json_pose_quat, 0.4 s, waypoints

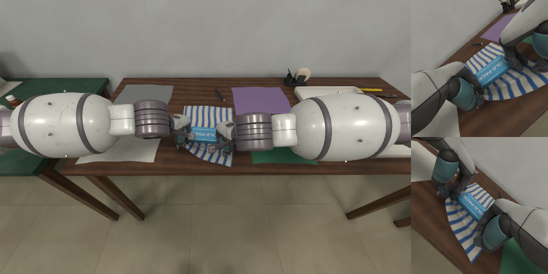R 598 -69 837, 3 -2 -100, 98 21 3, 15, tips 21 40 153, 30 76 154, 6 76 154. L 625 88 842, 1 1 -100, -98 21 -1, 0, tips 22 -52 151, 31 -70 153, 6 -67 152. Base. Head 0 49. Camera 233 0 1323, 66 0 -75, 0 -100 0
{"right": {"position": [0.598, -0.069, 0.837], "rotation": [0.019, 0.629, 0.777, 0.004], "gripper": 0.015, "thumb": [0.021, 0.040, 0.153], "index": [0.030, 0.076, 0.154], "middle": [0.006, 0.076, 0.154]}, "left": {"position": [0.625, 0.088, 0.842], "rotation": [0.005, -0.630, 0.777, 0.000], "gripper": 0.000, "thumb": [0.022, -0.052, 0.151], "index": [0.031, -0.070, 0.153], "middle": [0.006, -0.067, 0.152]}, "base": [0.000, 0.000, 0.000], "head": [0.003, 0.849]}

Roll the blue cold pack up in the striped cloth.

{"right": {"position": [0.592, -0.067, 0.831], "rotation": [0.017, 0.629, 0.777, 0.006], "gripper": 0.024, "thumb": [0.021, 0.036, 0.153], "index": [0.030, 0.080, 0.155], "middle": [0.006, 0.080, 0.154]}, "left": {"rotation": [0.010, -0.631, 0.776, -0.001], "thumb": [0.025, -0.072, 0.142], "index": [0.029, -0.055, 0.147], "middle": [0.007, -0.063, 0.151]}, "base": [0.000, 0.000, 0.001], "head": [0.004, 0.848]}
